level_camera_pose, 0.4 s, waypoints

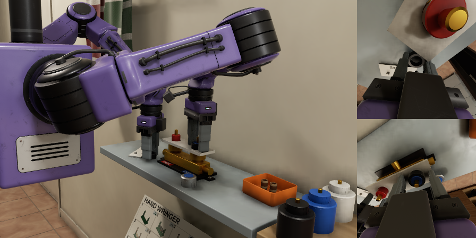R 62 259 906, 0 100 0, 39 0 -92, 56. L -79 326 1021, 0 100 0, -37 0 -93, 37. Base. Camera 347, 1 21 98, 100 -3 0
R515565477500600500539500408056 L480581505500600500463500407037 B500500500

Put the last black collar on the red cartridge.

R515559475500600500553500415056 L482567505500600500463500407027
